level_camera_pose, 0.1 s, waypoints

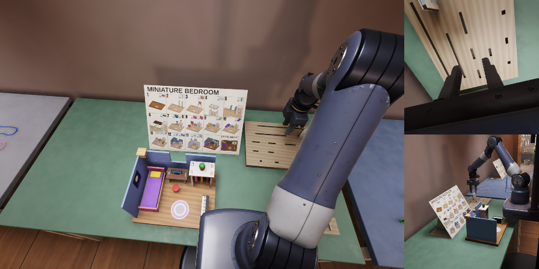R 354 637 477, -1 100 0, -9 -1 -100, 39. Base. Head 5 55. Camera 787, 0 82 57, 100 0 0
R589659369499600500491499400039 B500500500 E500500

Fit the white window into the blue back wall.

R610665375500600499491499400039 B501500500 E499498
